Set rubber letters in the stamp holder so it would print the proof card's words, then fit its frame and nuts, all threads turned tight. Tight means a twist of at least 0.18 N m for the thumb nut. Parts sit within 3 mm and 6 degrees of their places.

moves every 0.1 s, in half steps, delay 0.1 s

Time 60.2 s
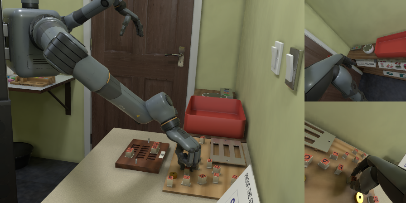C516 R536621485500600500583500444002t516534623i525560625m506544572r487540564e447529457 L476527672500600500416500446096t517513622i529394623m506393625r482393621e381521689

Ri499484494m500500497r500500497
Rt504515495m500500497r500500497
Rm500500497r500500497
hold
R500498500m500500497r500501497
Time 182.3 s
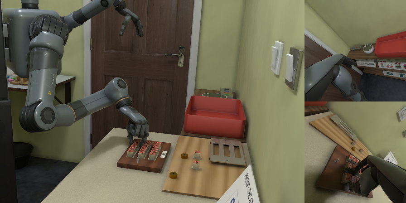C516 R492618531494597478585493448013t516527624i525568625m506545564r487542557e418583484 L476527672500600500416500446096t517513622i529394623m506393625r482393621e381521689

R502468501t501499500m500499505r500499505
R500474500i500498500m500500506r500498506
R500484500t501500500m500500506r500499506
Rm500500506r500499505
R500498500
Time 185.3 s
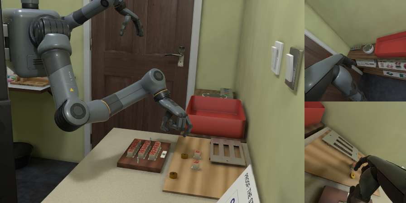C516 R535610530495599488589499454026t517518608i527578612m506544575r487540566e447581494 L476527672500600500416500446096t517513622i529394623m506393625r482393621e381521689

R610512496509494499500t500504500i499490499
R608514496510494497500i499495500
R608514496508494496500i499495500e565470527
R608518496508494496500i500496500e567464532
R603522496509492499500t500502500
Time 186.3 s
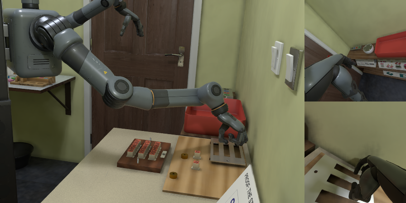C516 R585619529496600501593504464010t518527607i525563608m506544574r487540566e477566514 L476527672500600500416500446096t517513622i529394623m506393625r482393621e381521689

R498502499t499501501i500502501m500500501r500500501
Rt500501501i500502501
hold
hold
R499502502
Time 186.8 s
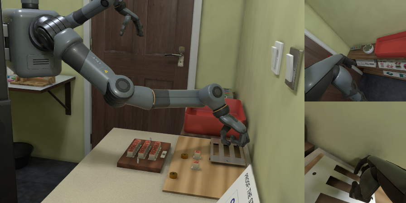C516 R585620529497600501593503464010t517528608i526565609m506544575r487540567e477566513 L476527672500600500416500446096t517513622i529394623m506393625r482393621e381521689

R499506502
R499508504
R501510504
R501510504501498498500
R499510504
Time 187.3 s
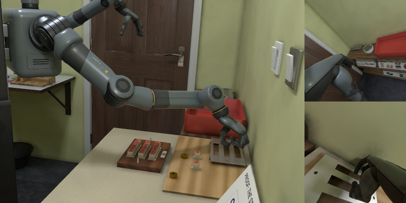C516 R585622530497600501593503464010t517528608i526565609m506544575r487540567e477566514 L476527672500600500416500446096t517513622i529394623m506393625r482393621e381521689

R499512502
R500512500
R500510500
R500510500
R500510500
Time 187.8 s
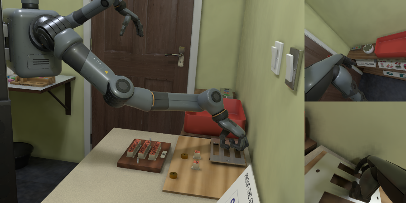C516 R585625531497600501593503465010t517528608i526565609m506544575r487540567e476567515 L476527672500600500416500446096t517513622i529394623m506393625r482393621e381521689

R500510500
R498500499
R498498499
hold
hold
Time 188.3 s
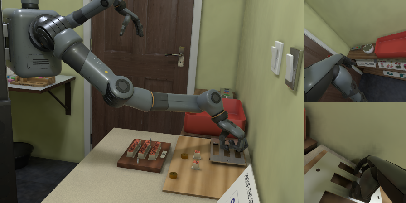C516 R585626531498600501593503465010t517528608i526565609m506544575r487540567e476567515 L476527672500600500416500446096t517513622i529394623m506393625r482393621e381521689

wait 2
R500504500
R500506500t500503500i500497500
Rt500505500i500496500
hold
Ri500495500
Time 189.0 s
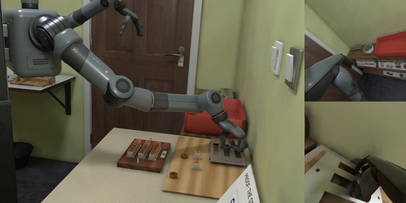C516 R585626531498600501593502465006t517531608i525562609m506544575r487540567e476567516 L476526672500600500416500446096t517513622i529394623m506393625r482393621e381521689

R500506500t500497499i500495500
hold
Rt500499500i500500499
Rt501505499i500497498m500500499r500500498
Rt501509497i499494496m500500497r500500497
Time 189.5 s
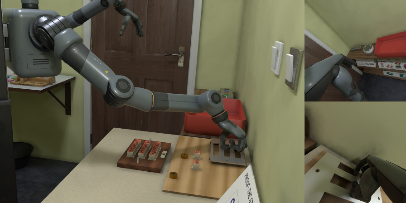C516 R585626531498600501593502465005t517530608i525559608m506544575r487540567e476567516 L476527672500600500416500446096t517513622i529394623m506393625r482393621e381521689

Rt501511496i499491496r500500497
Rm500500497r500500497
Rt501511495i499490495m500500497r500500497
Rm500500497r500500497
Rm500500497r500500497
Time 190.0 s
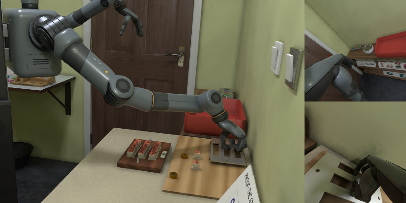C516 R585626531498600501593502464005t517530608i525559608m506544570r487540562e476567516 L476526672500600500416500446096t517513622i529394623m506393625r482393621e381521689

Rm500500497r500500497
R498502499
R498496499m500500497r500501498
R498488499
R500480500
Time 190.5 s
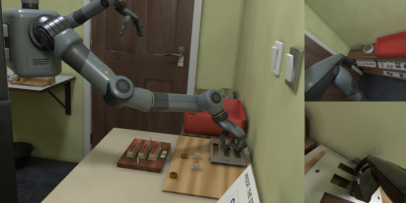C516 R585625531498600501593503465004t517530608i525558609m506544565r487541558e476567515 L477527672499600500416500446096t517513622i529394623m506393625r482393621e381521689

R500474500m500501498r500501499
R499468502
R498470499
R500474500
R500480500
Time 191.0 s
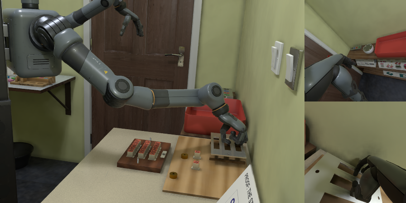C516 R585618531498600501593503465005t517530608i525558609m506545563r487542557e476566513 L476527672500600500416500446096t517513622i529394623m506393625r482393621e381521689

R500484500
R498490499
hold
hold
hold
R479492499499500502500
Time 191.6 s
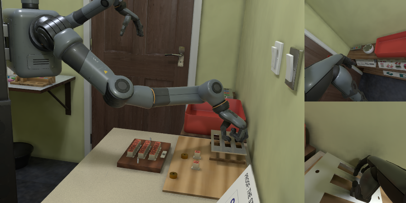C516 R585616531498600501593503465005t517530608i525558609m506545563r487542557e476566513 L476527672500600500416500446096t517513622i529394623m506393625r482393621e381521689

R455486497
R427484491
R403484487498502499500
R392488487
R391492489499502502500e424530445
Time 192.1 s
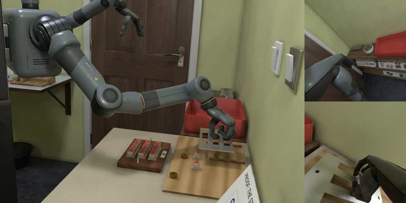C516 R567613528498600500593502464005t517530608i525558609m506545563r487542557e461576499 L476527672499600500416499446096t517513622i529394623m506393625r482393621e381521689

R393494490499502504500e424522450
R394496488e422520455
R392498487e419516460
R392500487497502501500e415512464
R391502489e414506467
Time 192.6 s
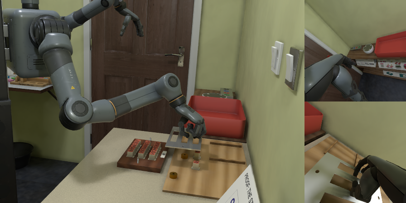C516 R538611524497600499593502463005t517530608i525558609m506545563r487542557e438581487 L476527672499600500416499446096t517513622i529394623m506393625r482393621e381521689

R391504489499502504500
R394506488
R404508489
R427510491497500501500
R451512495
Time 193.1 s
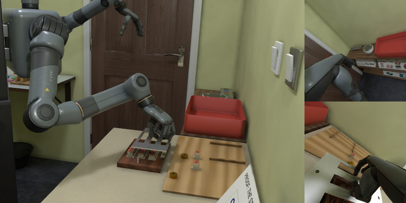C516 R511613521497600498592502461005t517530608i525558609m506545563r487542557e415580480 L476527672500600500416500446096t517513622i529394623m506393625r482393621e381521689

R475508498
R494502500
hold
Rt503511495i499490494r500501499
hold
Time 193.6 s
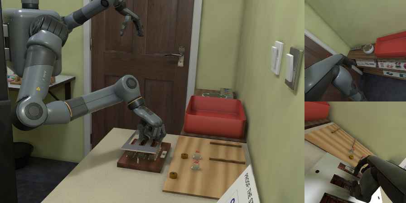C516 R506614520496600497592502462005t517530608i525558609m506545563r487542557e412579480 L476527672500600500416500446096t517513622i529394623m506393625r482393621e381521689

R498500499499500502500
R498500499497502503500
R500504500493502502500
R501506498491500501500
R501506498494500500500
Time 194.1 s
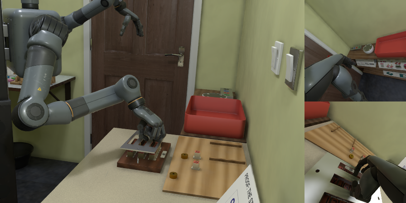C516 R506615520495600493592502461005t517530608i525558609m506545563r486543556e414579480 L476527672500600500416500446096t517513622i529394623m506393625r482393621e381521689

R500504500496500501500
Re504496495
hold
hold
hold
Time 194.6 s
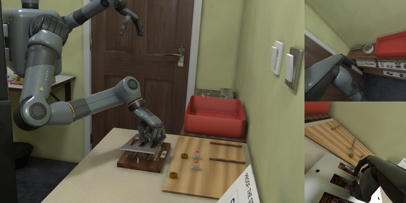C516 R506616520495599490592501461005t517530608i525558609m506545563r486543556e415579479 L476527672500600500416500446096t517513622i529394623m506393625r482393621e381521689

hold
R498500499500498500500
R499502497500496500500
R501506498
R500508500
R499510502
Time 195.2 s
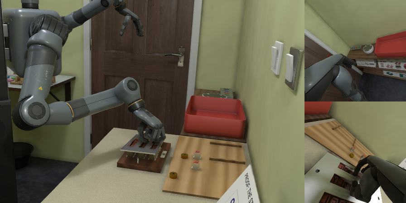C516 R506617519495599490593501462005t517530608i525558609m506545563r486543556e414578479 L476527672500600500416500446096t517513622i529394623m506393625r482393621e381521689

R500510500
R500510500
R498510499
R498506499
R500498500
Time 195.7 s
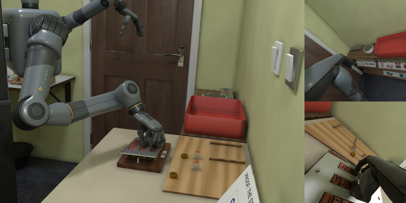C516 R506620520495599490593501462005t517530608i525558609m506545563r486543556e413579479 L476526672500600500416500446096t517513622i529394623m506393625r482393621e381521689

R500498500
hold
hold
hold
hold
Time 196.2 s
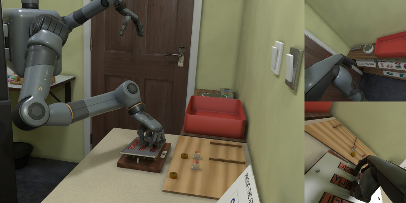C516 R506620520495599490593501462005t517530608i525558609m506545563r486543556e414579479 L476527672500600500416500446096t517513622i529394623m506393625r482393621e381521689

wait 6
Rt502509496i499492496
Rt501503499i500497499
Rt500499500i500501500
Rt500498500i500502500
Rt500495500i501506500m500499503r500499502
Rt500497500i501506500m500499507r500498506
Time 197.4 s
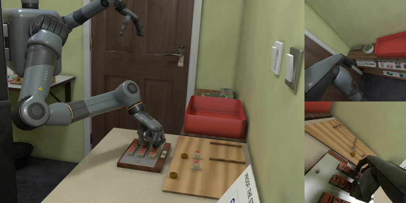C516 R506619520495599490593501462008t517528608i525560609m506545564r486543557e414579479 L476527672500600500416500446096t517513622i529394623m506393625r482393621e381521689

Rm500498507r500497507
Rm500500507r500498506
Rm500500505r500500505
R500498500
R500496500
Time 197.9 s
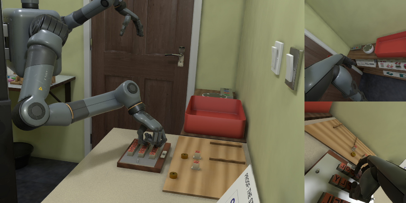C516 R506619520495599490593501462010t517527608i526565609m506543574r487540566e414579479 L476527672500600500416500446096t517513622i529394623m506393625r482393621e381521689

R500490500r500500501
R498484499m500500501
R500476500
R500472500
R500482500
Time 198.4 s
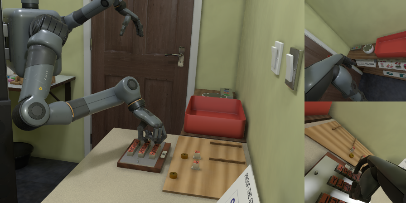C516 R506614519495599490593501462011t517527608i526565609m506543575r487540567e414579479 L476527672500600500416500446096t517513622i529394623m506393625r482393621e381521689

hold
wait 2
Rt500500501i500502503
Rt500495507i501510510m500501511
Rt499480515i502525516m500515534
Rt500469514i503533512m500538546
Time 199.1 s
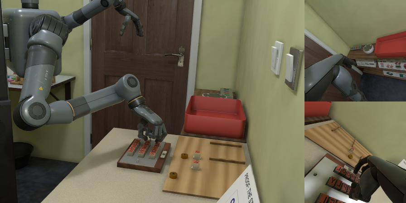C516 R506614520495599490593501462024t517521616i526577620m506545589r487540567e415579479 L476527672500600500416500446096t517513622i529394623m506393625r482393621e381521689

Rt500468506i503528504m500558536
Rt501479500i501514499m500544516
Rt500489498i501506498m500527501
Rm500512499
hold
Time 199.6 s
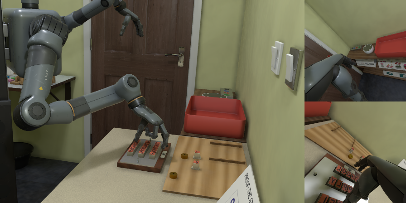C516 R506614520495599490593501462096t517487622i529605624m506604624r487540567e415579479 L476527672500600500416500446096t517513622i529394623m506393625r482393621e381521689

hold
R509492499500484500500
R520486498502464501500t500509502i499493502m500497500
R534486495504442499500t500514502i499487502m500492500
R544488495504422499500t500517501i499485501m500488500e514440437
